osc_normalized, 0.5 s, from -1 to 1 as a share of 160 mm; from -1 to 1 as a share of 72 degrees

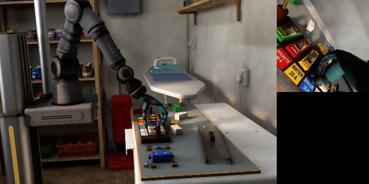R 420 -198 48, 0 -17 -98, 100 0 0, 52, tips 13 7 105, 20 71 105, 6 72 105. Base. Camera 304 -1425 399, 5 98 -18, 100 -6 -4

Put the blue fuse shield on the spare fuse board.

[-0.005, 0.001, -0.027, 0.000, 0.000, 0.000, 0.07, 0.000, 0.000, 0.000, 0.000, 0.000, 0.000, 0.000, 0.000, 0.000, 0.000, 0.000, 0.000]
